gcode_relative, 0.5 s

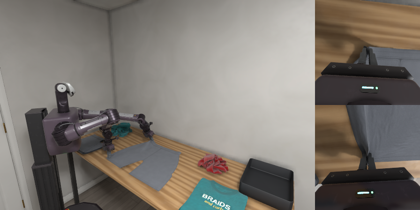R 338 47 15, 0 1 -100, 49 -87 0, 4. L 760 155 53, 43 24 -87, 49 -87 1, 8. Base. Camera 280 -1271 779, 35 91 -24, 93 -36 0

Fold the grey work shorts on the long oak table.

T1 G91 G1 X7.6 Y-19.3 Z41.1 A-0.4 B-0.1 C-1.0 S1.0
T2 G91 G1 X3.9 Y-6.2 Z10.7 A0.9 B-1.0 C-0.8 S7.3
